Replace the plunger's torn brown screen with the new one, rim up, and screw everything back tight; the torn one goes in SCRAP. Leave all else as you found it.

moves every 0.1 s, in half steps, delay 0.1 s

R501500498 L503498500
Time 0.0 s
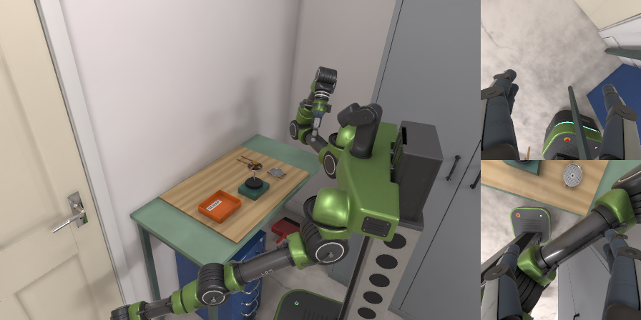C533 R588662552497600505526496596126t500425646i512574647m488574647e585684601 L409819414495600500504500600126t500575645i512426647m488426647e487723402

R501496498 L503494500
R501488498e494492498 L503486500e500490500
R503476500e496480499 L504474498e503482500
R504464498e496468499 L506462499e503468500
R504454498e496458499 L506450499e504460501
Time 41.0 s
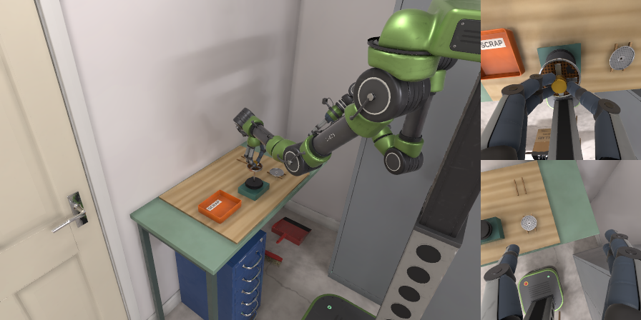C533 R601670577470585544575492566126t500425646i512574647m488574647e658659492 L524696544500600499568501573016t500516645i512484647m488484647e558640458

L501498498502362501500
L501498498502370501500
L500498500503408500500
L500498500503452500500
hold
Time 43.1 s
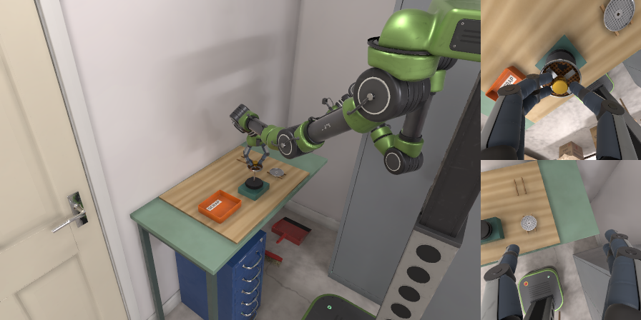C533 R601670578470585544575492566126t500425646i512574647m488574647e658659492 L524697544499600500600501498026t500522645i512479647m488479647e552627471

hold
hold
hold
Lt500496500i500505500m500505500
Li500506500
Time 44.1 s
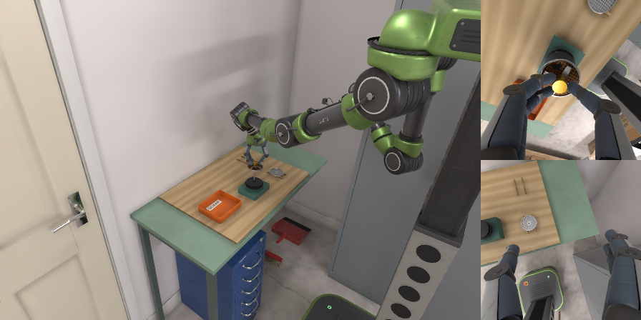C533 R601670578470585544575492566126t500425646i512574647m488574647e658659492 L525696544500600499597500477018t500518646i512484647m488483647e551622475

L500498500502406501500t500488495i500510496m500510496
L501498498500376500500t500488495
L502498497501366498500m500510497
L501498498501362498500t500489496
L501498498502362501500
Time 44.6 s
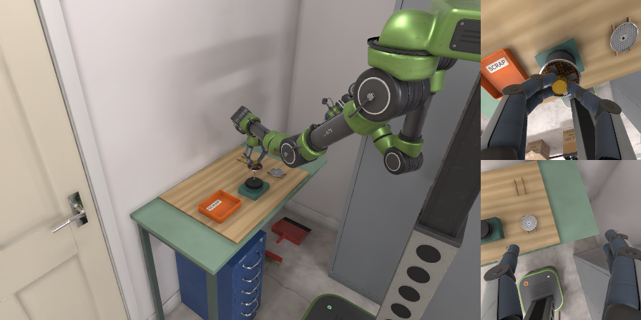C533 R601670578470585544575492566126t500425646i512574647m488574647e658659492 L524697544500600499587501549015t500517644i512485647m488484646e555635464

L501498498500362500500
L500498497502362501500
L498498499503362500500
L498498499503370500500
L500498500503408500500
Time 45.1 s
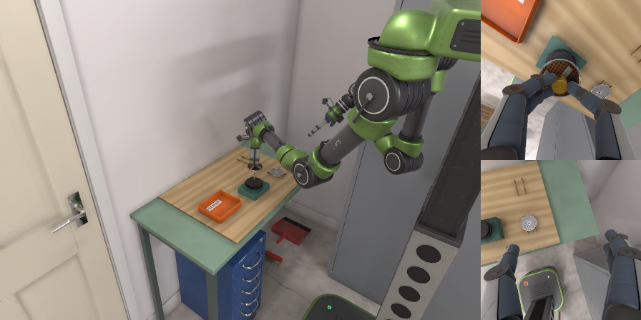C533 R601670578470585544575492566126t500425646i512574647m488574647e658659492 L524696544501600499503501600015t500517645i512485646m488484646e565646452

L501498498502452501500
hold
L501498498
hold
Lt500492497i500508497m500508497
Lt500497499i500503499m500503499
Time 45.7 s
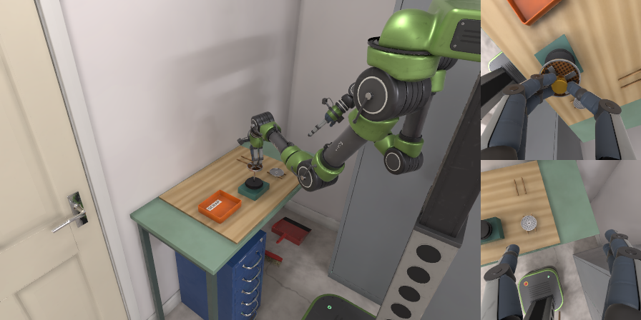C533 R601670578470585544575492566126t500425646i512574647m488574647e658659492 L524696544500600500472500596016t500517645i512485646m488484646e568648451

L501498496500506500500t500501500i500499500m500499500
L502498497500544500500t500502500i500498500m500498500
L502498497500590500500t500503500i500497500m500497500
L502498497500624500500
L502498497501636498500i500498500
L501498498501640498500t500499500i500498500m500498500
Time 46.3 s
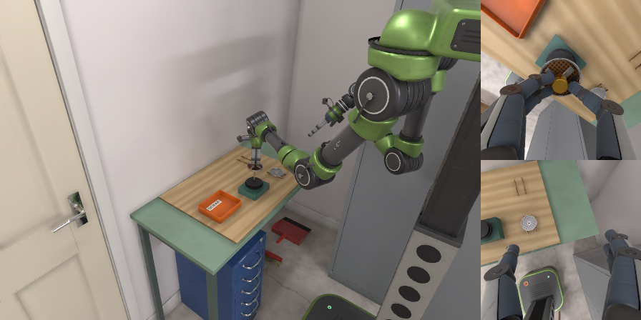C533 R601670578470585544575492566126t500425646i512574647m488574647e658659492 L524696544500600499513501599022t500521645i512481647m488481647e565646452

L501498498501640498500t500500501i500498500
L504496498501640498500
L502496497501640498500t500501500
L502496497501640498500t500501500
L502496494500632497500
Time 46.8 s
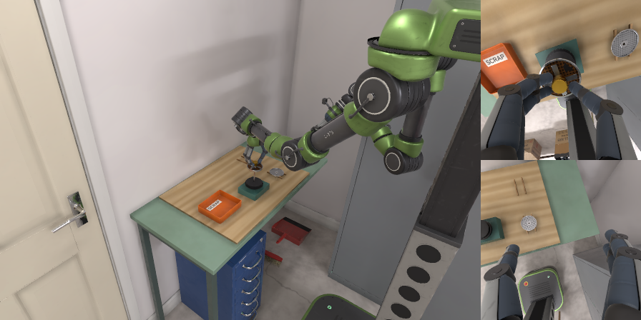C533 R601670578470585544575492566126t500425646i512574647m488574647e658659492 L524697544499600499592501538025t500521646i512479647m488479647e555635464

L504496495500594497500
L504496495
hold
L501498496500502500500
hold
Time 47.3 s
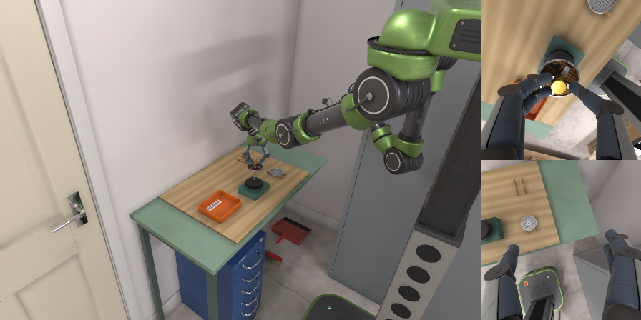C533 R601670578470585544575492566126t500425646i512574647m488574647e658659492 L525696544500600500597500477025t500522645i512479647m488479647e551623474

hold
Lt500496500i500505500m500504500
Lt500495500m500505500
Lt500495500i500505500m500505500
Li500506500m500501500
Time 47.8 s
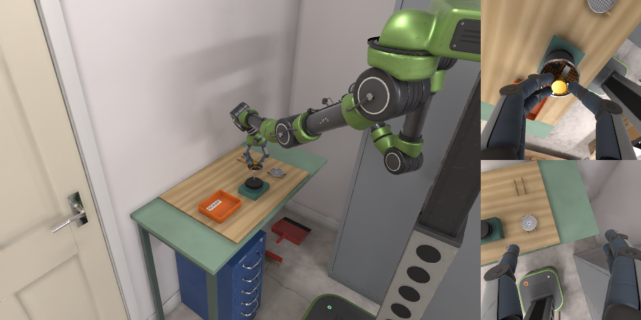C533 R601670578470585544575492566126t500425646i512574647m488574647e658659492 L525696543500600499597500477020t500519646i512482647m488481647e551623475

L501498496500498500500t500497499i500503499m500503499
L501498496500488500500t500492496i500506497m500507497
L500498497502450501500t500488495i500508496m500509496
L500498500502408501500t500491497i500506498m500507498
L501498498500376500500i500506498m500507498
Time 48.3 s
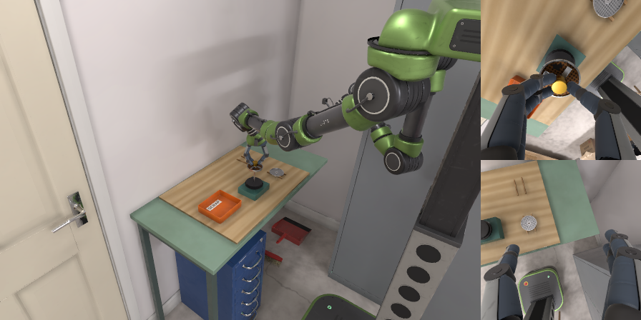C533 R601670578470585544575492566126t500425646i512574647m488574647e658659492 L524697544500600500600500493016t500517645i512484646m488483646e551625473

L501496498500366500500m500508498
L502498497501362498500t500491496i500507497m500509497
L500498497503362500500t500490496i500508497
L500498497503362500500t500489496i500509497m500510497
L498498499502362501500t500489496
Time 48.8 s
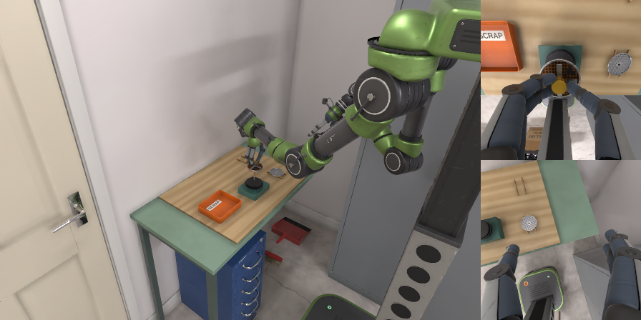C533 R601670578470585544575492566126t500425646i512574647m488574647e658659492 L524696544500600499560500580016t500517645i512484646m488483647e559641458

L501498498500362500500m500510496
L501498498502370501500
L500496500502408501500
L500496500502452501500
hold
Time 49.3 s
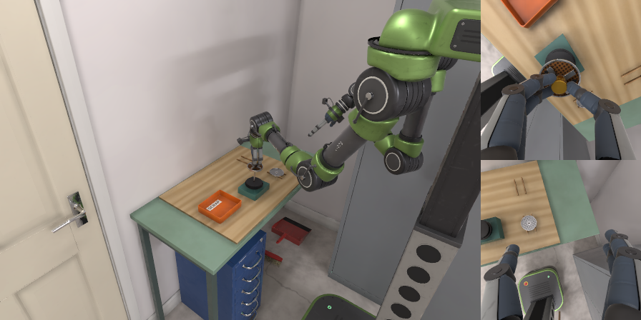C533 R601670578470585544575492566126t500425646i512574647m488574647e658659492 L524696544501600500475500597016t500516645i512484646m488483646e568648451

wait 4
L501496496
hold
L501496496
hold
hold
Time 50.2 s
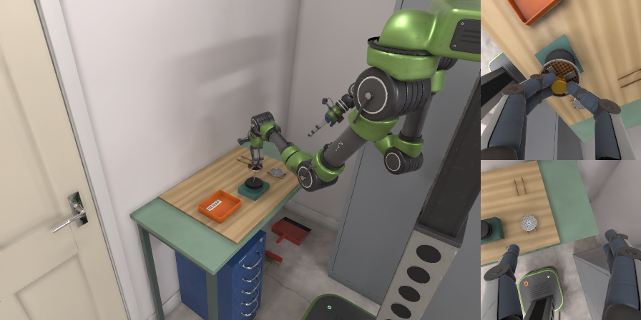C533 R601670578470585544575492566126t500425646i512574647m488574647e658659492 L524696544501600500472500596016t500517645i512484646m488483646e568648450

Lt500494498i500504498m500505498
L501496496500506500500t500499500i500501500m500501500
L504496495500544500500t500502500i500499500m500499500
L504498495500590500500t500503500i500497500m500497500
L502498497500624500500
L501498498501636498500
L501498498501640498500
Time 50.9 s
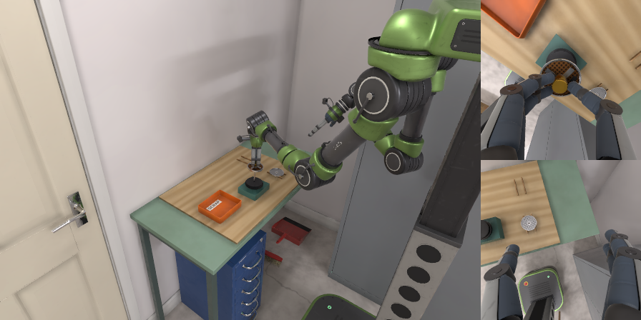C533 R601670578470585544575492566126t500425646i512574647m488574647e658659492 L524696543500600499513501599022t500520645i512482647m488480646e565646452

L501498498501640498500
L502498497501640498500
L502496497501640498500
L504496495501640498500t500501500i500498500
L504496495501632498500
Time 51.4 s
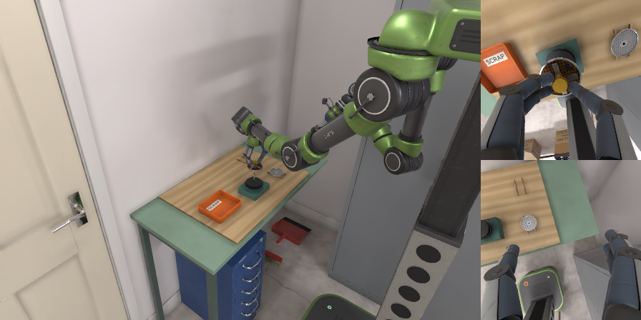C533 R601670578470585544575492566126t500425646i512574647m488574647e658659492 L524696543499600499592501538023t500520645i512481647m488479646e555635464

L504496495500594497500t500502500
L504496495
hold
hold
hold
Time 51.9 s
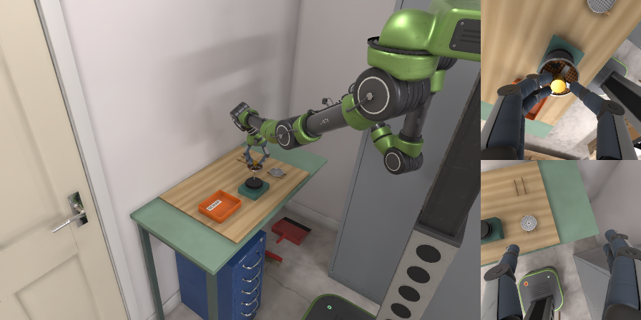C533 R601670578470585544575492566126t500425646i512574647m488574647e658659492 L525696543500600500597499477026t500522645i512479647m488479646e551624474

hold
hold
L500500497
L498500499
hold
hold
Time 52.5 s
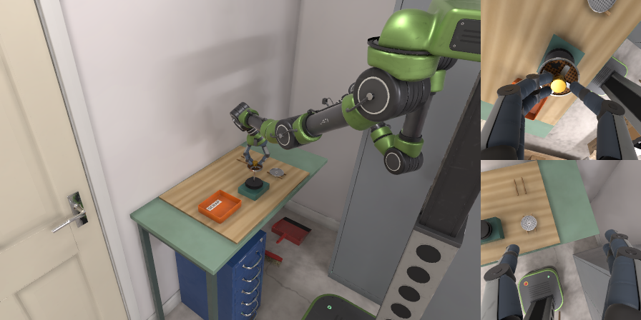C533 R601670578470585544575492566126t500425646i512574647m488574647e658659492 L525696543500600499597499477026t500522645i512479647m488479646e551623474

hold
L501498496502502501500t500497500i500504500m500504500
Lt500496500i500505500m500505500
Lt500496500i500505500
L502498497500500500500t500496500i500505500m500505500
L502498497500496500500t500501500i500501500m500501500
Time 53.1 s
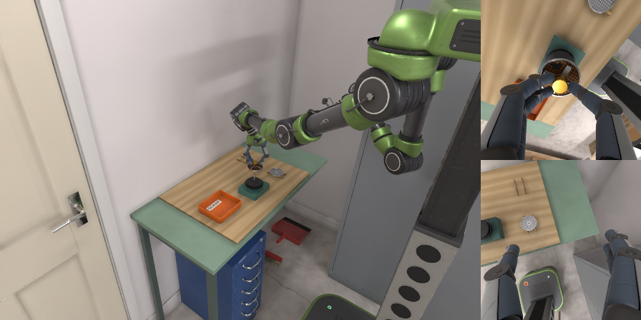C533 R601670578470585544575492566126t500425646i512574647m488574647e658659492 L524696543500600500597500477019t500519645i512482647m488483647e551623474

L502498497500488500500t500496499i500504499m500503499
L500498497500450500500t500491496i500507497m500507497
L498498499500408500500t500487495i500509496m500509496
L500500497500376500500
L501498498501366498500t500488496i500509497m500509497
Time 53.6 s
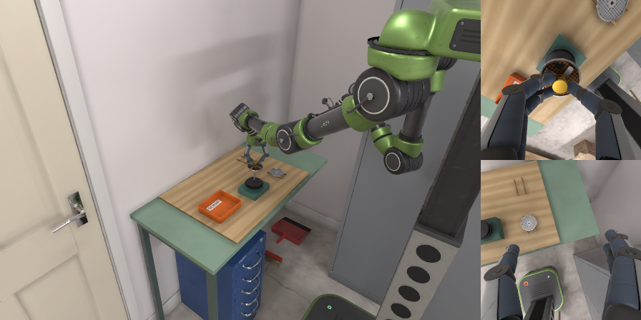C533 R601670578470585544575492566126t500425646i512574647m488574647e658659492 L524696544499600499600501501016t500517645i512484646m488485646e552628470

L501498498501362498500
L501498498501362498500
L501498498500362500500t500489496i500510497
L500498497502362501500
L500498497502362501500
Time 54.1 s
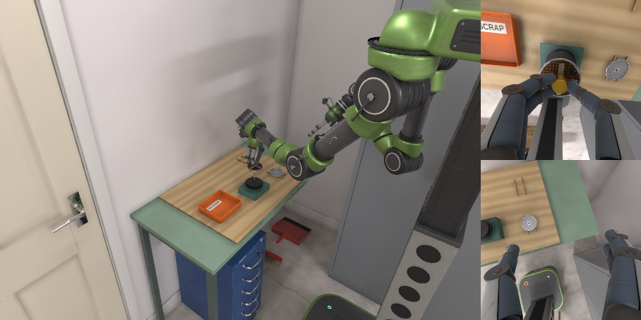C533 R601670577470585544575492566126t500425646i512574647m488574647e658659492 L524696544501600499552501586016t500517645i512484646m488484646e561643456

L500498497502370501500
L500498500503408500500
L500498500502452501500
L500498500502484501500
L501498498
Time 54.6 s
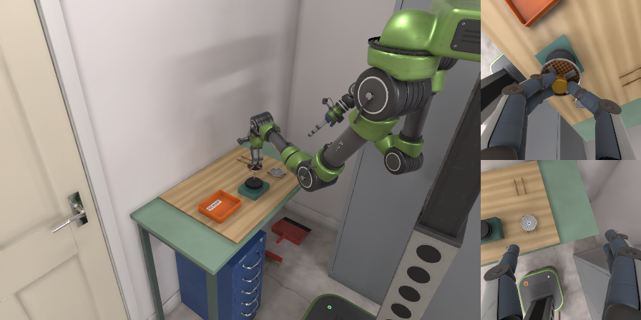C533 R601670578470585544575492566126t500425646i512574647m488574647e658659492 L524696544501600500474500596016t500517645i512484647m488484646e568648450

hold
Lt500492497i500507497m500507497
Lt500497499i500503499m500503499
L501498496500508500500t500501500i500499500m500499500
L502498497500546500500t500502500i500498500m500498500
L502498497500590500500t500503500i500497500m500497500
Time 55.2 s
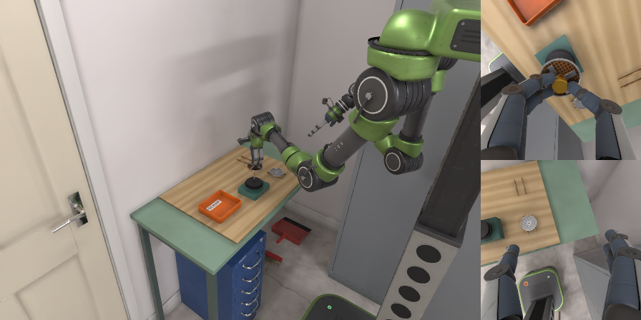C533 R601670578470585544575492566126t500425646i512574647m488574647e658659492 L524696544500600500475500597018t500519645i512483647m488483646e568648450

L502498497500624500500
L501498498501636498500
L501498498501640498500i500498500m500498500
L501496498501640498500
L504496498501640498500
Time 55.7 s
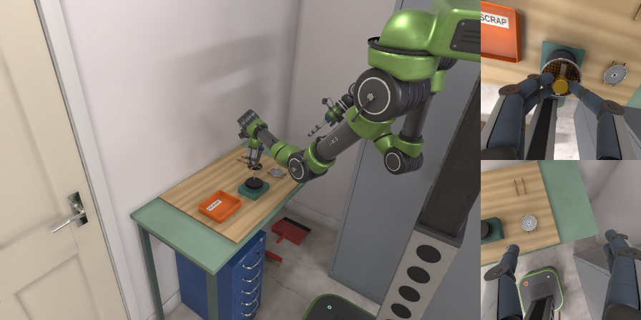C533 R601670578470585544575492566126t500425646i512574647m488574647e658659492 L524696544500600499561501579024t500521645i512480647m488480646e561643456

L502496497501640498500
L502498494501640498500m500499500
L502496494500632497500t500501501
L504496495498594499500
hold
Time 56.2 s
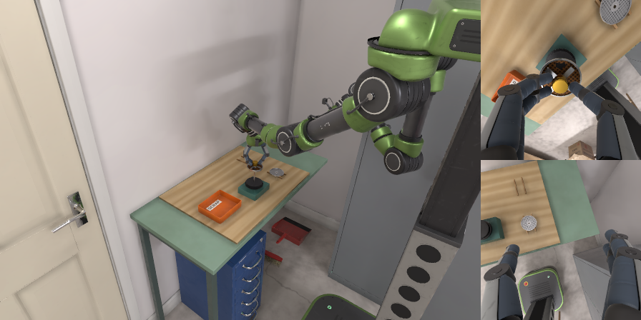C533 R601670578470585544575492566126t500425646i512574647m488574647e658659492 L524696543500600500599500489025t500522645i512479647m488479646e552628471

hold
L501496496500502500500
hold
L501498496t500495500i500504500m500504500
Lt500494500i500505500
